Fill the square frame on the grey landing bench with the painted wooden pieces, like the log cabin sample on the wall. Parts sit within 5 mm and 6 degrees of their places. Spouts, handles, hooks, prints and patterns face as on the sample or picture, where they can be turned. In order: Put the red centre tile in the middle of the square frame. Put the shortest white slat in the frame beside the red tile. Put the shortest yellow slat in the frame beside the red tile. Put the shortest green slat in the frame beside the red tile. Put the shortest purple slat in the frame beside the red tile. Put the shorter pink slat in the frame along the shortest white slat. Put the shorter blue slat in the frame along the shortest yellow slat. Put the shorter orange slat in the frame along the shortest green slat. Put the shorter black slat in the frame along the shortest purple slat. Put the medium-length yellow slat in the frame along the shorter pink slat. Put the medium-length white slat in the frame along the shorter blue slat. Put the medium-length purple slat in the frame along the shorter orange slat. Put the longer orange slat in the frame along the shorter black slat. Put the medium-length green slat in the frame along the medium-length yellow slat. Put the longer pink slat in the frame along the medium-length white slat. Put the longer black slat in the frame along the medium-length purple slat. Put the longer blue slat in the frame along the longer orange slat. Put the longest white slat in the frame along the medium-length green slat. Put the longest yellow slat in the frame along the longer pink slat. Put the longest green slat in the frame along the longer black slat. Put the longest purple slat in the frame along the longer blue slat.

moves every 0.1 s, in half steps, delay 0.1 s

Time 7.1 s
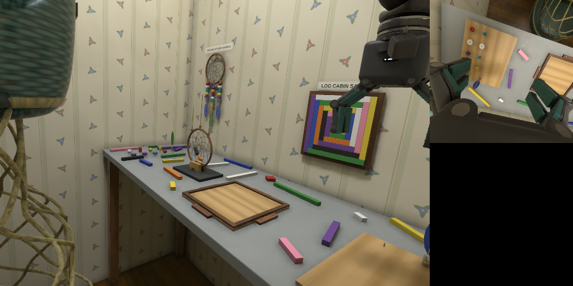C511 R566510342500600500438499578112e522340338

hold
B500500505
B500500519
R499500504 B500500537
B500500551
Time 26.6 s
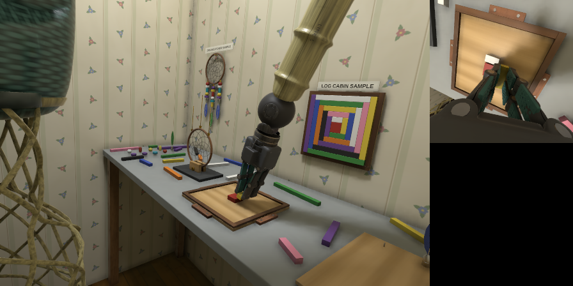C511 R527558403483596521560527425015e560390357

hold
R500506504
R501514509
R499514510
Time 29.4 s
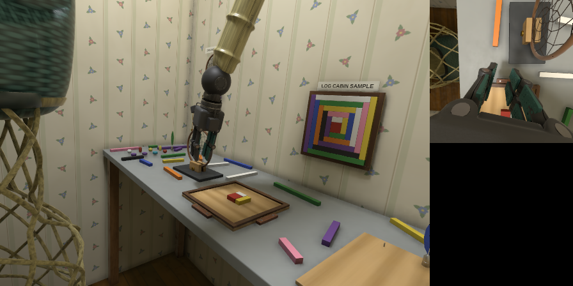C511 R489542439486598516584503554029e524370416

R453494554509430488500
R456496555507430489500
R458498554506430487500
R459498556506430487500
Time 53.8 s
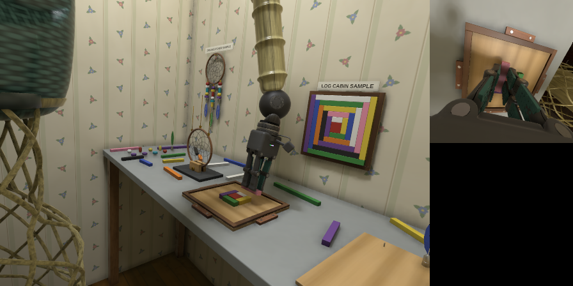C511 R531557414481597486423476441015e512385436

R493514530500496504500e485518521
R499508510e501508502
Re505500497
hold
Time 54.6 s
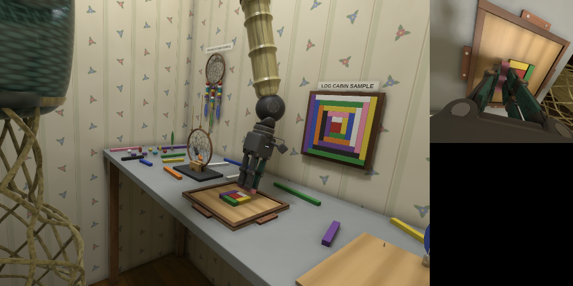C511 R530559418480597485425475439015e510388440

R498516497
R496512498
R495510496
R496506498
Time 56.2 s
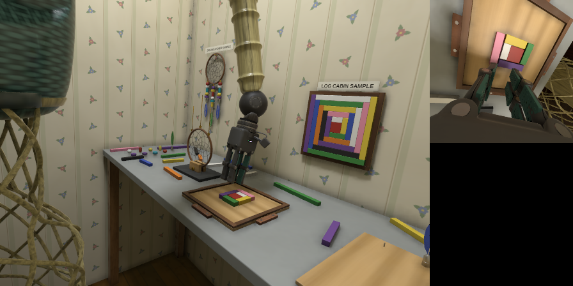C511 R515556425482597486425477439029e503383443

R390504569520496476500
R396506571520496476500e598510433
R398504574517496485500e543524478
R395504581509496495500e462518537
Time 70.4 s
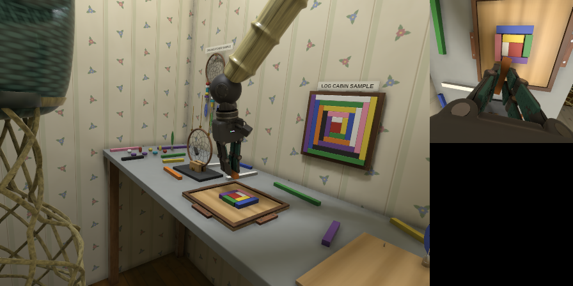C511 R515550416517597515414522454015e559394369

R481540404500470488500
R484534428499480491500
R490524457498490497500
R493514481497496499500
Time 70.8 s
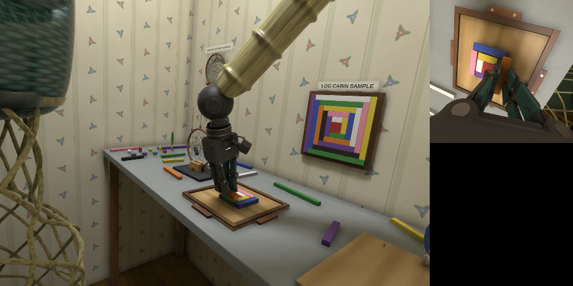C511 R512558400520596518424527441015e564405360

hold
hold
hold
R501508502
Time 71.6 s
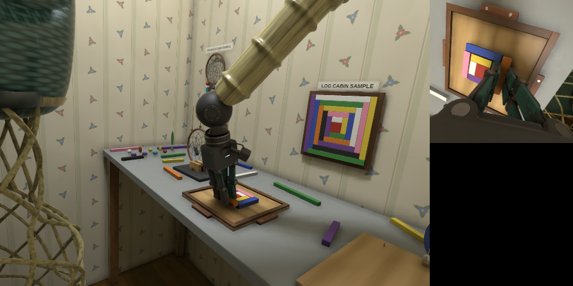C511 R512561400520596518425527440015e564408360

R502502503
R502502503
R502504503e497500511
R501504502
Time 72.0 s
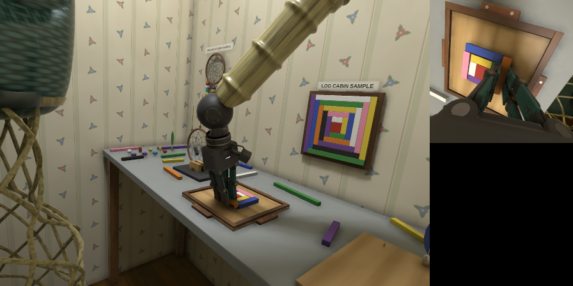C511 R512562400520596518425527440015e564409361

R501502502500500500513
hold
hold
hold
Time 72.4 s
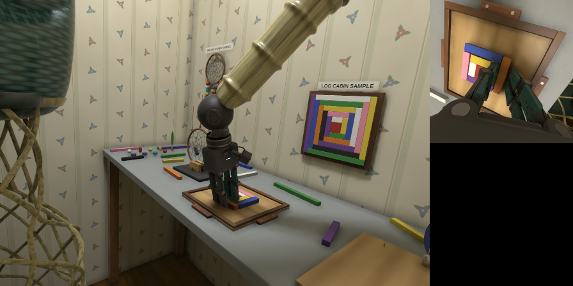C511 R512562401520596518425527440029e564409362

R498498501
R497486502
R489476509497498499500e496482505
R453476543495486499500e495508531
R419480578493474500500e496536554
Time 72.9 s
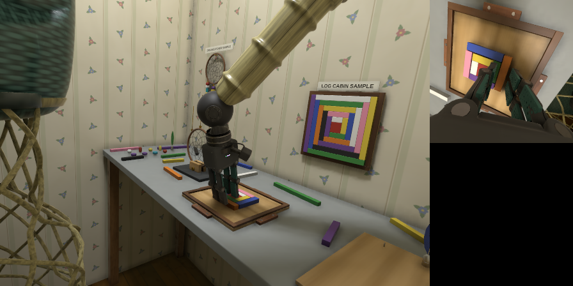C511 R512560401520596517425527439029e564407362

R405484591490466499500e495552564
R409484586490464499500e481534589
R413488581491462501500e459498628
R413490584489458502500e437478651
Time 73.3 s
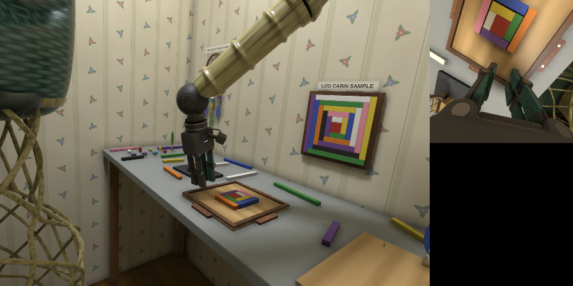C511 R491556421517597515444522420029e558413385

R409492586488456500500e426470651
R409492586488454500500e414468644
R412494582489452502500e404462634
R413496584490452504500e396462622
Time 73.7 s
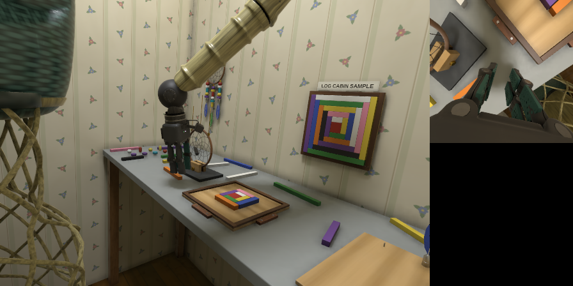C511 R472554439513599511474514405029e540406417

R409498586490450504500e392468611
R409498586490450504500e392466599
R411500585490450504500e388472589
R411502585493452504500e391478578
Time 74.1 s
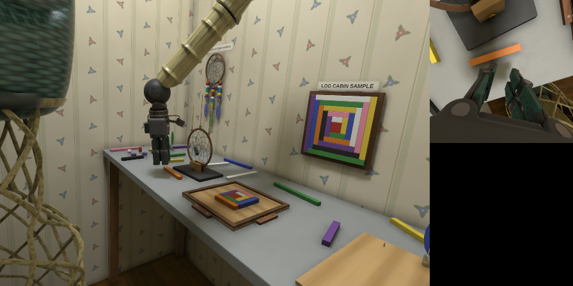C511 R452554457507600507511506401029e515399440

R411502585493454504500e400488566
R412502586493454504500e410498555
R411506585496456505500e423514547
R413508584496458505500e440532539
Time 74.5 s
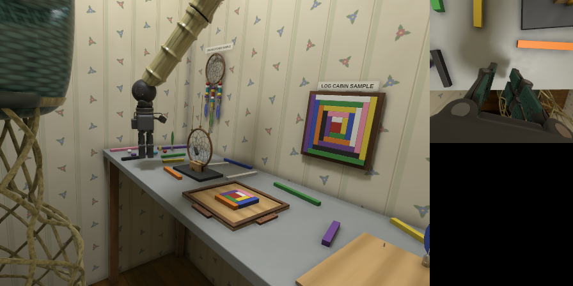C511 R433555476503600503544501410029e495399453

R414510585496462505500e445542536
R420514580498468504500e452550532
R437516562499476503500e465544524
R459516537499486503500e481534514
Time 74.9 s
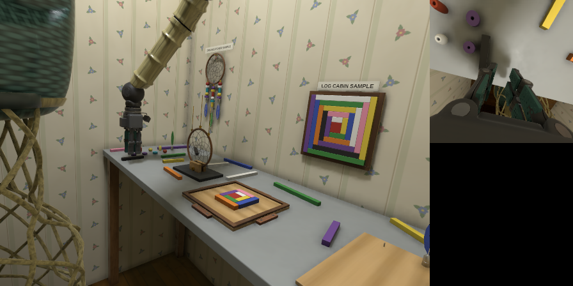C511 R414557493500600499566500425029e484409460

R482510516501494502500
R496504505
hold
hold
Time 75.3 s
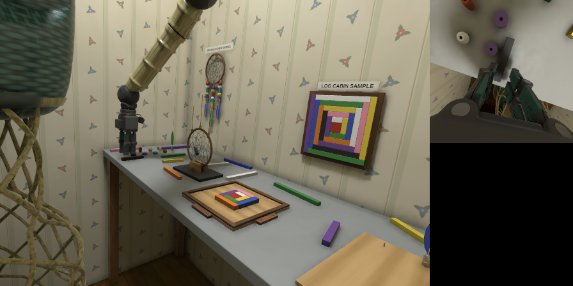C511 R411559497499600499569500428029e483412461

R503508501
R503516501
R500520500
R500520500
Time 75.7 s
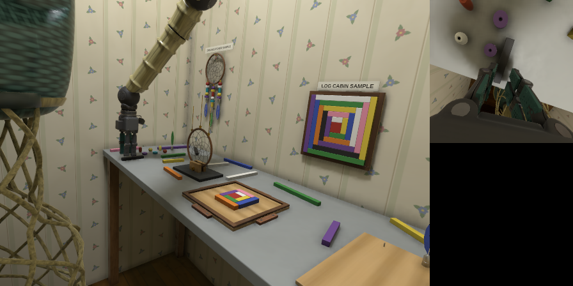C511 R411561497499600500569500428029e482413461

R500516500
R500510500
R500506500
R499502498501500502471
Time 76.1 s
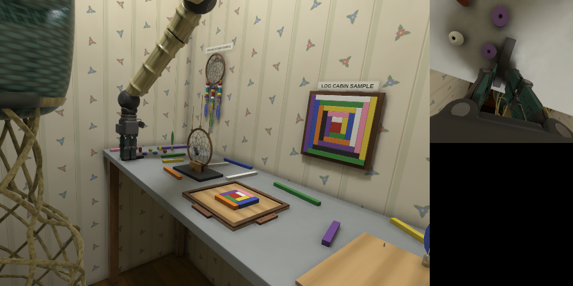C511 R411564497499600500569500427029e481415462

hold
hold
hold
R500498500
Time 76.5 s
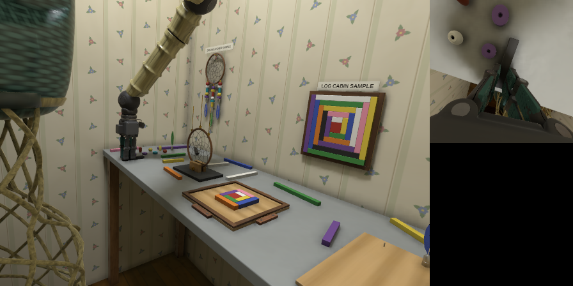C511 R411565497498600500569501427016e482415462

R502486499e505492497
R509474492e512480493
R542470461e537464480
R574476429499502498500e556450468
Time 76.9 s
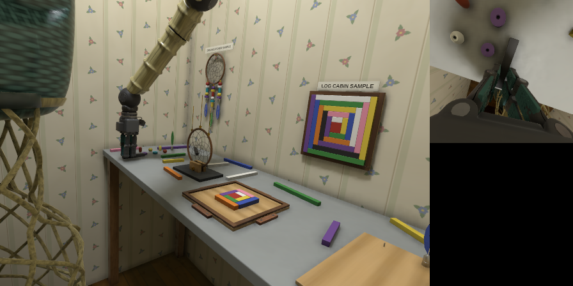C511 R415560493499600500569501427016e485410459

R591482414500504500500e568454461
R593488415e568460458
R593492418497504499500e567466457
R592494420497506499500e570472453
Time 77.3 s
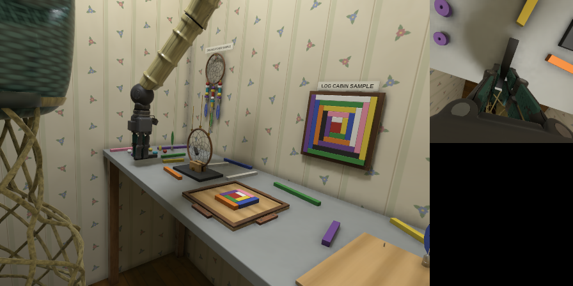C511 R435557475499600501567501426016e500401450

R594494419e569476448
R595498418499504498500e572480445
R595498421499504498500e571484440
R593498422496504498500e568484439
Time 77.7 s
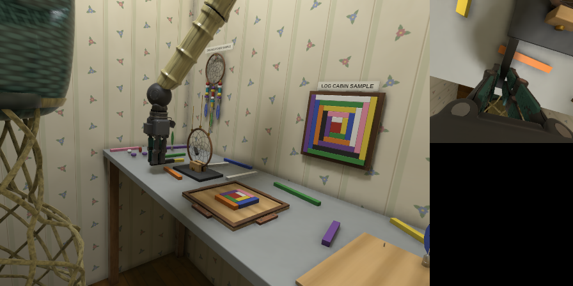C511 R455557458499600501565501424016e516397438

R595500421492504495500e552482447
R596500420489504490500e535478458
R596500420486502488500e522474468
R596500423484502486500e515474475
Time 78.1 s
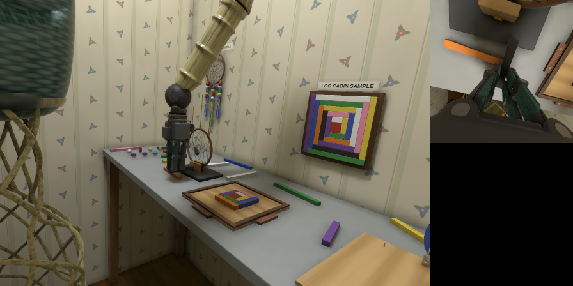C511 R476557441504600494562493422016e526392427

R598502422483500487500e511478479
R596504420483500487500e511484479
R593504427486500488500e514486477
R588504432488500488500e518492475
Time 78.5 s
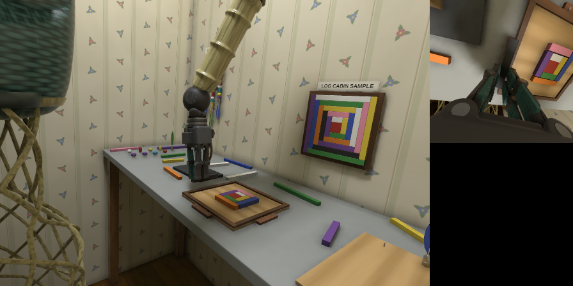C511 R497558424512598483561479424016e530388421

R565504449
R541504468
R521502485
R506500499499500498500
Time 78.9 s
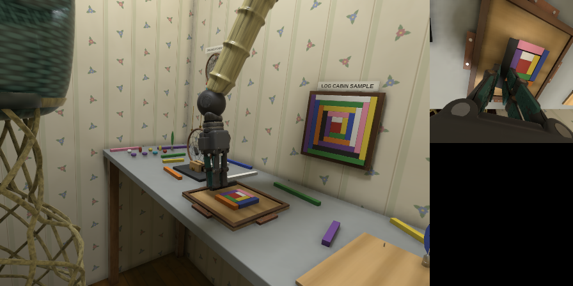C511 R507558416515597480560476424016e534388416

hold
hold
hold
hold
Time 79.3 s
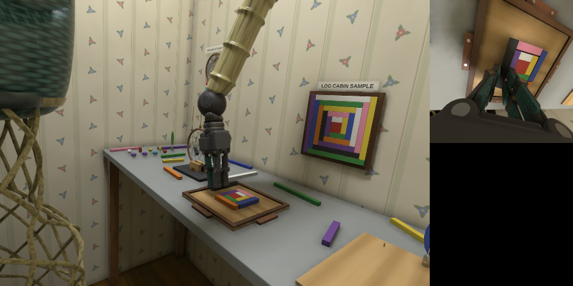C511 R507558416515597480560475424015e533388417

R501508497
R501514497
R502516496
R502512496
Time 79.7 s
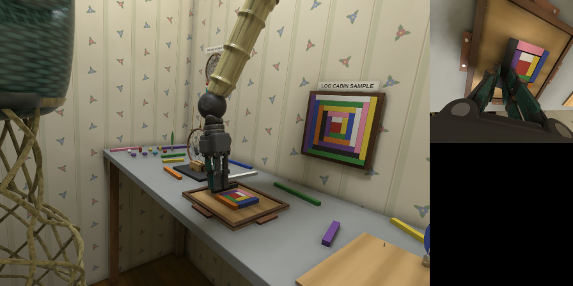C511 R507561415515597480560475424015e534390417

R502508496
R501506497
hold
R500502500497500499513
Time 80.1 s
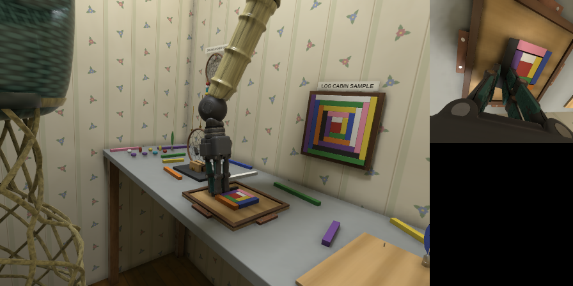C511 R508562415515597480560475424015e535392417

hold
R500500500500500500500
hold
R500498500
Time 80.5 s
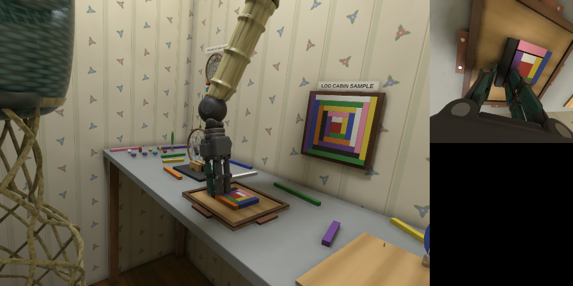C511 R508563415515597479560474424029e534392418

R497486502
R489474509e493476497
R456466536e474472518
R424464563503500501500e452474541
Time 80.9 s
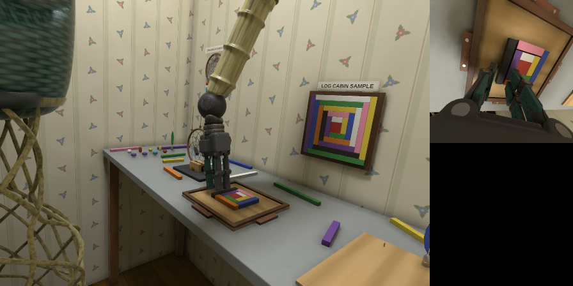C511 R504558418515597480560475424029e532388419

R403468575504500502500e448480548
R399476573506500506500e452490544
R403486571507502507500e457502540
R407494573509504506500e461510540
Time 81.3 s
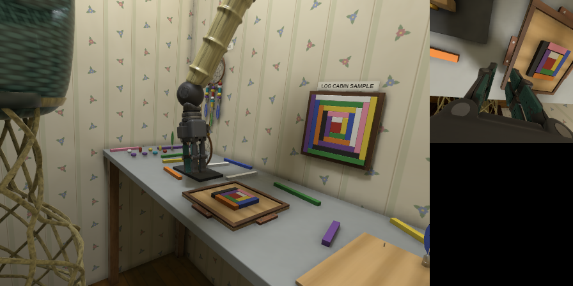C511 R483553434512598483561479423029e521385429

R411500585510506505500e464516541
R418504592510508505500e467522539
R429510599510508508500e471526534
R443512605510506508500e477528531
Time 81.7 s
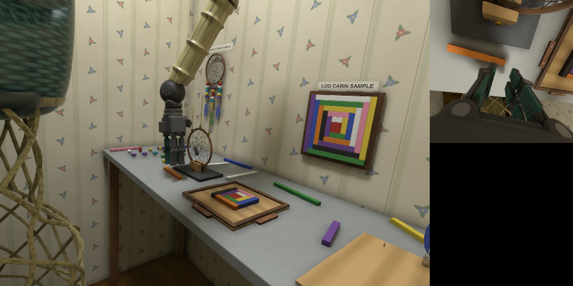C511 R465553453508599489557487419029e513389438

R456514611510506508500e482530525
R468514616511506507500e491536520
R481514619511506507500e499540514
R494514621509506506500e503544512
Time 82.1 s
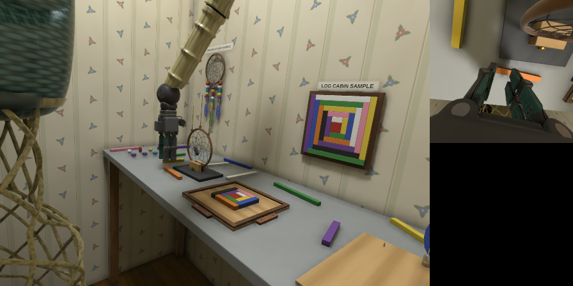C511 R458556477502600496554495416029e510397443

R505514616509504506500e506550510
R512514608508502505500e509546506
R513510583e504538507
R512510551
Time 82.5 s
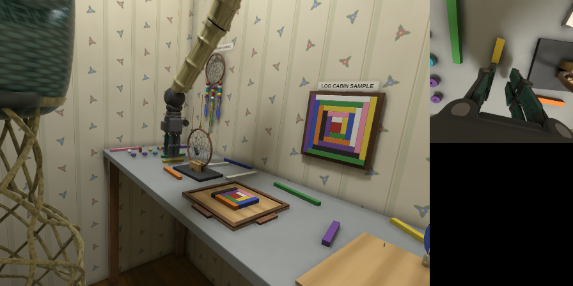C511 R459559499499600499552500415029e511407445

R508504525
hold
hold
hold
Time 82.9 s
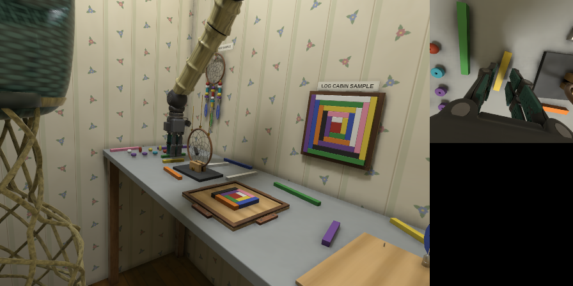C511 R460559503499600500552500415029e511408445

R500508500
R500518500500502500500
R499522498
R500520500
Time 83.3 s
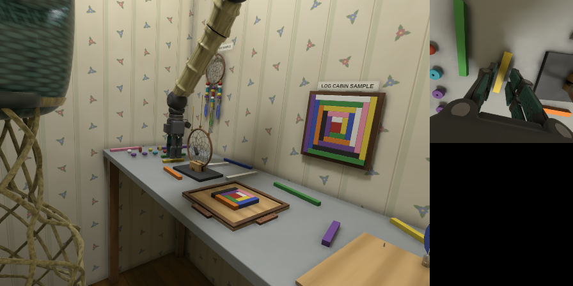C511 R460562503499600499552500414029e510410446

R500514500502500499500
R500510500
R500506500
R500502500500500500471
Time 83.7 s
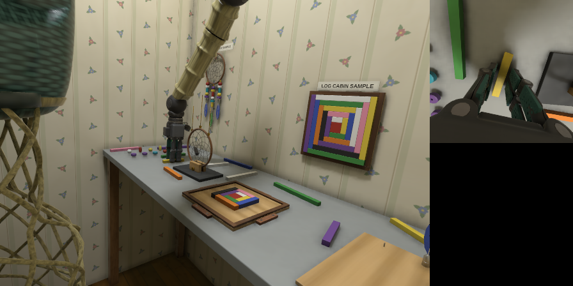C511 R460565503499600500552500414029e509412447

R500500500
hold
hold
R500498500
R503486501
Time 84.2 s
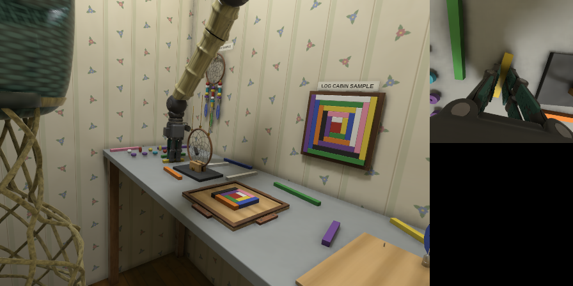C511 R460565503499600500552500414015e509412447

R512472500501502502500e518484484
R552458501499514503500e547478462
R595450498496526505500e571474440
R614452487494534506500e579480430
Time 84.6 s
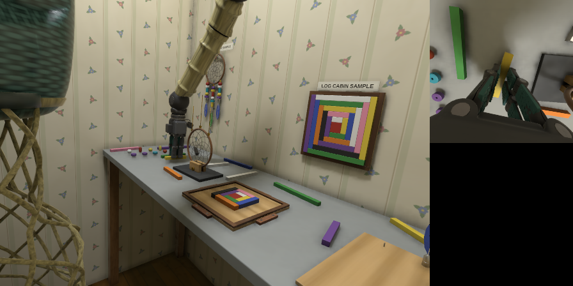C511 R468558503498600500545501411015e518407440

R613462471493538504500e574482429
R605472453493540504500e568480428
R598480438493544504500e565480425
R590490424490546504500e559480424
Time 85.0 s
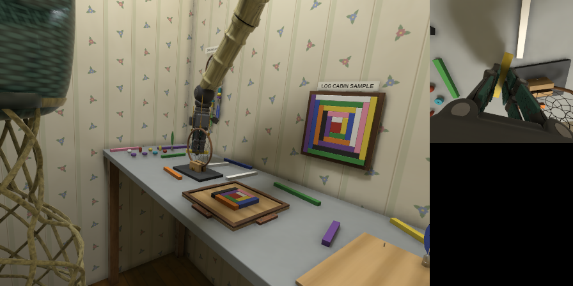C511 R491550495493600497518498402015e534403423

R583496414489546505500e555486424
R574502406489546505500e550486425
R568504400488548503500e545486428
R559508396488548503500e540488431
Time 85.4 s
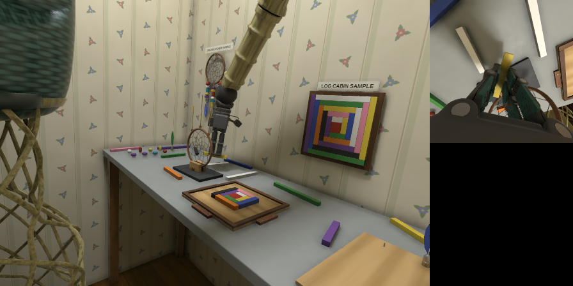C511 R509550476488599493483491402015e545399407

R555512394487546501500e537490430
R552514393487544501500e532492434
R548514391487544501500e529492433
R545514390487542501500e528492434
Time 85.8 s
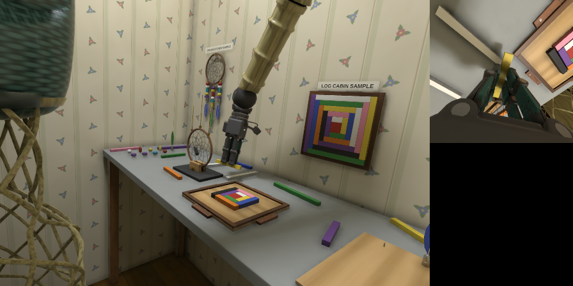C511 R521553453483598489451482415015e552397391

R542516388486538499500e524494439
R541516391487534498500e523494434
R536516401492528498500e518496442
R528514422495520499500
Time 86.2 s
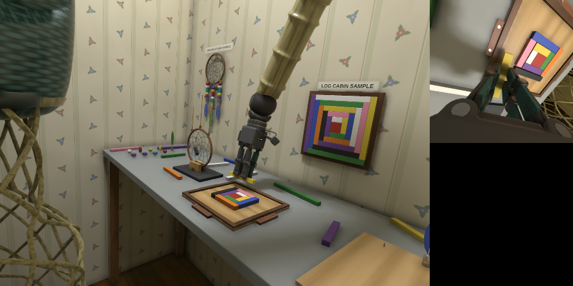C511 R530556429480597486429475434015e558396377

R515510451496512498500
R506504480
hold
hold
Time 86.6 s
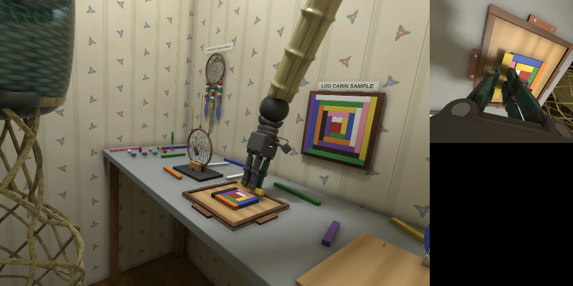C511 R533558420479597485424475440015e558396374

R500500500
hold
R497508499498500501500
R497514499
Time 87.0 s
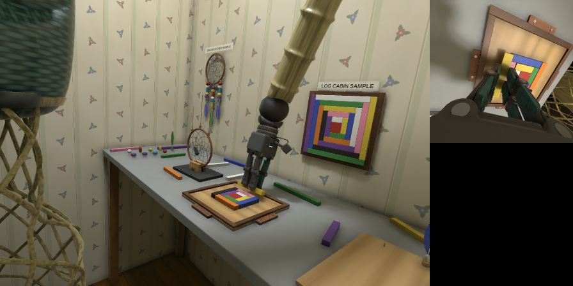C511 R533558420479597485424475440015e558396375

R497514499
R497510499
R496506498
R495502496
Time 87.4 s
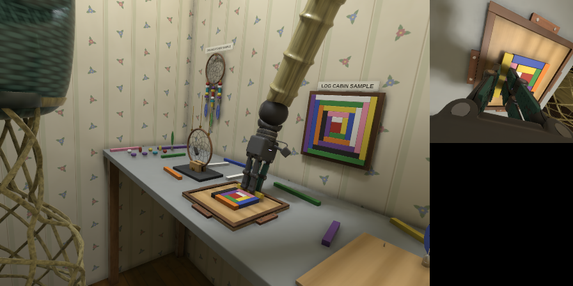C511 R533561420479597484425474440015e558398376

R495502499
R495504499
R497504499
R499502498500500500513
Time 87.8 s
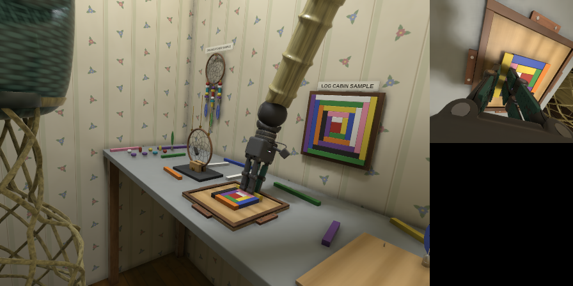C511 R532562419479597484425474440015e558398377

R500500500
hold
hold
R498496501
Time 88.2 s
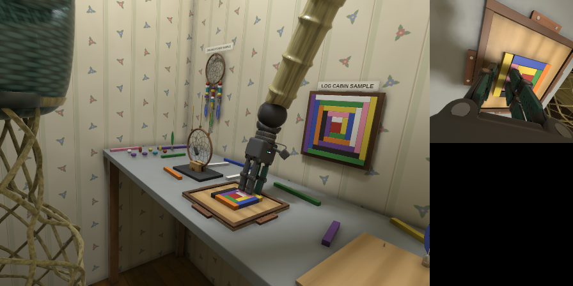C511 R532562419479597485425474440029e558399377

R499486503
R496476512502496499500
R483472560507478500500e489486523
R468472609513456499500e482498551
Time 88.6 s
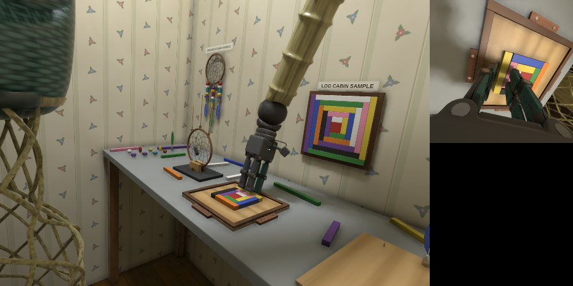C511 R532559421480597485426475437029e557396379

R463478628516444500500
R465486622516438500500
R468492616518436498500
R467494611518434498500
